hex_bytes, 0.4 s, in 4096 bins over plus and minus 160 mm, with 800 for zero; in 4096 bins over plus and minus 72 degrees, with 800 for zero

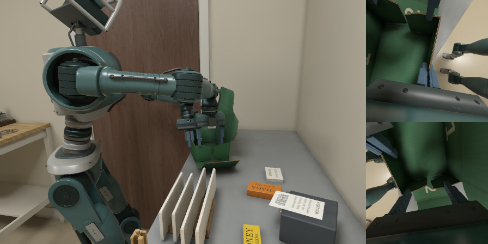R 100 345 949, 1 100 -1, 99 -1 13, 83. L 20 389 1037, 7 90 -42, -99 0 -15, 3. Base. Camera 434, -1 26 97, 100 4 0

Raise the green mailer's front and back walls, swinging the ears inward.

74892B7FB7FD80882A3C98916B584D7E97F5836FF3800800800
